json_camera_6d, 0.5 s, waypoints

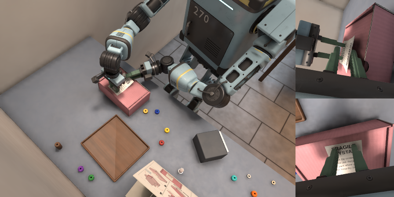R -165 -55 1057, -5 49 87, -73 -62 30, 30. L -97 -110 1080, -95 30 -3, 8 35 93, 22. Base. Camera 976, 8 -51 -86
{"right": {"position": [-0.165, -0.055, 1.057], "rotation": [-0.686, 0.618, -0.384, -0.726, -0.617, 0.304], "gripper": 0.030}, "left": {"position": [-0.097, -0.110, 1.080], "rotation": [-0.290, -0.886, 0.363, 0.083, 0.355, 0.931], "gripper": 0.022}, "base": [0.000, 0.000, 0.000]}

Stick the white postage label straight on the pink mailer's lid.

{"right": {"position": [-0.163, -0.060, 1.051], "rotation": [-0.686, 0.618, -0.383, -0.726, -0.616, 0.306], "gripper": 0.030}, "left": {"position": [-0.045, -0.108, 1.044], "rotation": [-0.281, -0.887, 0.365, 0.085, 0.356, 0.931], "gripper": 0.022}, "base": [0.000, 0.000, 0.000]}
